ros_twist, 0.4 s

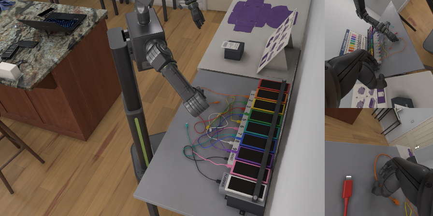R 281 -150 1, 21 -4 -98, 16 99 0, 11, tips 14 23 91, 14 56 91, 5 37 61, -8 34 53, -17 33 48. L 401 180 316, 34 -6 -94, 18 98 0, 15, tips 14 -20 91, 14 -59 92, 6 -37 62, -8 -34 56, -17 -33 50. Base. Camera -87 -1458 1370, 8 70 -71, 97 -22 -11

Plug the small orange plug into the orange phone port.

right_twist: {linear: {x: 0.004, y: 0.000, z: 0.023}, angular: {x: 0.00, y: 0.00, z: 0.00}}
right_gripper: {position: 0.014}
right_thumb: {thumb_x: 0.001, thumb_y: 0.000, thumb_z: -0.003}
right_index: {index_x: 0.000, index_y: 0.000, index_z: 0.000}
right_middle: {middle_x: 0.000, middle_y: 0.000, middle_z: 0.000}
right_ring: {ring_x: 0.000, ring_y: -0.001, ring_z: 0.004}
right_little: {little_x: 0.000, little_y: 0.000, little_z: 0.000}
left_twist: {linear: {x: 0.000, y: 0.000, z: 0.000}, angular: {x: 0.00, y: 0.00, z: 0.00}}
left_gripper: {position: 0.015}
left_thumb: {thumb_x: 0.000, thumb_y: 0.000, thumb_z: 0.000}
left_index: {index_x: 0.000, index_y: 0.000, index_z: 0.000}
left_middle: {middle_x: 0.000, middle_y: 0.000, middle_z: 0.000}
left_ring: {ring_x: 0.000, ring_y: 0.000, ring_z: 0.000}
left_little: {little_x: 0.000, little_y: 0.000, little_z: 0.000}
cmd_vel: {linear: {x: 0.000, y: 0.000}, angular: {z: 0.000}}
